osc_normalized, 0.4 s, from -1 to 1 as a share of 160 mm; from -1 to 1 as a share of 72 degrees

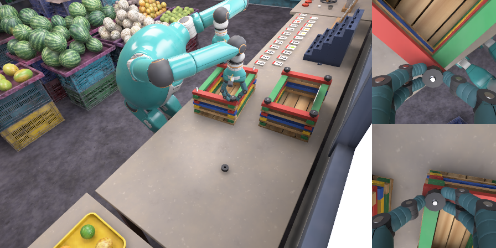R 510 -164 953, 0 -1 -100, -99 -15 0, 21, tips 0 -19 145, 12 18 146, -12 19 147. L 346 116 953, 0 0 -100, -79 -61 0, 21, tips 0 19 145, 12 -18 146, -12 -19 147. Base. Camera 745 -940 1585, -39 61 -69, 89 45 -10

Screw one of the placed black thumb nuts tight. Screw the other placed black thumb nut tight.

[0.000, -0.002, -0.001, 0.002, -0.008, -0.666, 0.91, 0.000, 0.000, 0.000, 0.000, 0.000, 0.000, 0.000, 0.000, 0.000, -0.002, 0.005, -0.001, -0.003, 0.000, -0.667, 0.91, 0.000, 0.007, 0.006, 0.000, 0.000, 0.000, 0.000, 0.000, 0.000, 0.000, 0.000, 0.000]
